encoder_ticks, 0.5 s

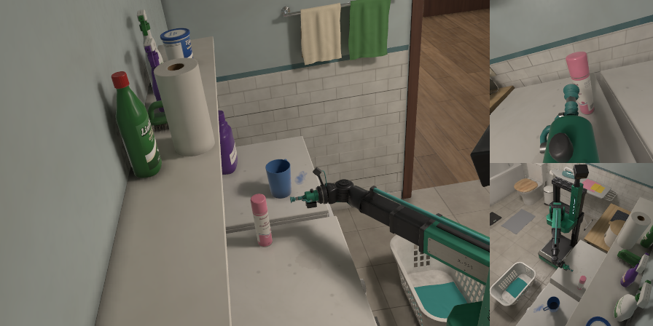R joints -34 88 92 103 92 -57 87, 609 569 1046, -1 100 0, 100 1 0, 40. Torso joints 571. Camera -701 678 2101, 83 2 -55, -8 -99 -15
1662,3047,92,103,3092,1405,3041,40,571

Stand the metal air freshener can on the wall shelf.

1657,2971,107,118,3140,1406,2952,40,571
